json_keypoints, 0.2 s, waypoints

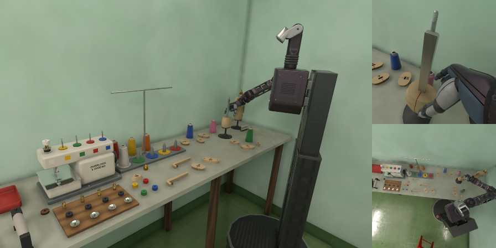R 401 -366 181, 19 42 -89, 92 -40 1, 49, tips 13 -3 105, 12 81 106, 5 37 58, -8 34 51, -18 34 46. Base. Camera 91 1348 625, 34 -89 -30, -93 -37 5
{"arm": {"points": [377.9, -416.1, 287.8, 369.0, -351.8, 181.1, 432.7, -379.2, 181.8], "thumb": [13.0, -3.0, 104.6], "index": [12.5, 80.7, 105.6], "middle": [5.2, 37.2, 57.6], "ring": [-8.2, 33.6, 50.9], "little": [-18.3, 33.5, 45.8]}, "base": [0.0, 0.0, 0.000]}

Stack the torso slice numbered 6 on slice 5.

{"arm": {"points": [369.3, -424.8, 297.1, 355.6, -361.9, 189.9, 421.4, -385.0, 190.7], "thumb": [12.9, -3.1, 104.5], "index": [12.6, 81.1, 105.5], "middle": [5.2, 36.9, 60.9], "ring": [-8.3, 34.2, 53.9], "little": [-18.3, 33.4, 46.4]}}
